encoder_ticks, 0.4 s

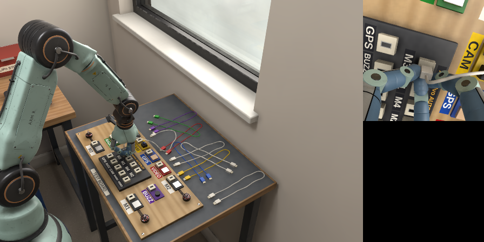R joints 7 16 123 18 32 13, 374 -11 45, 3 14 -99, 81 -58 -6, 1, tips 0 -11 145, -1 10 142, -4 -1 140. Torso joints 228. Base. Camera -279 -744 934, 64 46 -61, 58 -81 0
2126,2232,3452,2258,2409,2198,1,0,-11,145,-1,10,142,-4,-1,140,228,0,0,2048

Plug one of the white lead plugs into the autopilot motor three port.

2124,2230,3451,2255,2407,2203,13,0,-17,146,14,10,146,-15,9,146,227,0,0,2048
